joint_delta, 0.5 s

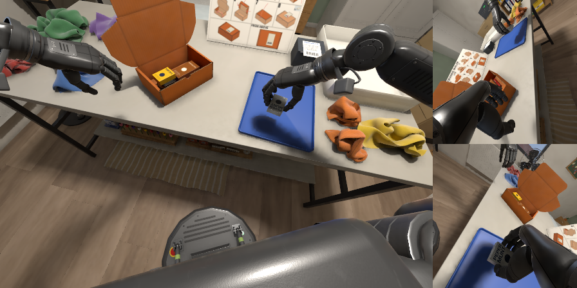R joints 94 82 -79 119 102 -60 -16, 430 -288 884, -1 0 -100, 63 78 -1, 40, tips 15 17 125, 21 72 126, 4 73 125, -12 72 122, -28 68 110. L joints 90 53 -64 99 99 -72 -40, 538 195 932, 23 4 -97, -18 98 0, 42, tips 15 -18 124, 21 -75 125, 4 -75 125, -12 -75 121, -28 -77 109. Torso joints 183. Base. Camera 144 -17 1246, 46 -14 -88, -22 -97 4

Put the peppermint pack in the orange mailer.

R559274449380366506716485t500518497i500489498m500496499r500497499l500500500 L502501501502501499502500t500500500i500500500m500501500r500500500l500500500 T499 B500500500
